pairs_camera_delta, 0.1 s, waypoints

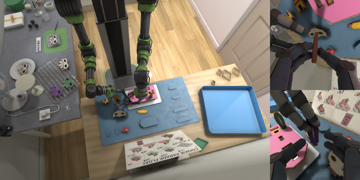R -74 77 1083, 81 56 18, -47 80 -37, 38, tips 0 -28 145, 12 27 147, -12 27 147. L -29 84 1060, -54 55 63, 81 55 21, 6, tips 0 12 146, 12 -12 147, -12 -11 147. Base. Camera 1172, -1 -39 -92

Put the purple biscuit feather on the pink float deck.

R: position x=-8 y=-7 z=-1 rotation rx=+0.1 ry=-0.1 rz=+0.5 grip=+1 thumb thumb_x=+0 thumb_y=+0 thumb_z=+0 index index_x=+0 index_y=+1 index_z=+0 middle middle_x=+0 middle_y=+0 middle_z=+0 | L: position x=+1 y=-1 z=-1 grip=-6 thumb thumb_x=+0 thumb_y=-5 thumb_z=-2 index index_x=+0 index_y=+4 index_z=-1 middle middle_x=+0 middle_y=+4 middle_z=-2 | base forward=+0 left=+0 turn_left=+0.0
